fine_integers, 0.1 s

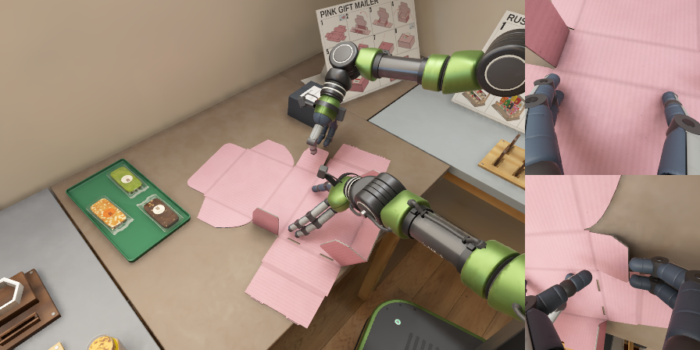R 550 -147 50, 0 21 -98, 2 -98 -21, 43, tips 0 -33 130, 12 27 130, -12 27 131. L 489 27 20, 64 13 -76, 14 -99 -5, 126, tips 0 76 145, 12 -74 147, -12 -72 147. Base. Camera 303 546 692, 36 -59 -72, -85 -53 1
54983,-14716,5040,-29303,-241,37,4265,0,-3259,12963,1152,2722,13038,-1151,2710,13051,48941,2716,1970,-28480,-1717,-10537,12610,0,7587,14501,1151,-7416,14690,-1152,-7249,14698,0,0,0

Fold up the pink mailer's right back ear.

55084,-15573,1283,-29323,-244,39,4583,0,-3279,12924,1152,3000,13062,-1151,3078,13080,48792,2871,819,-28547,-1676,-10351,11689,0,6788,14821,1151,-7410,14695,-1152,-5139,15299,6,-17,-7
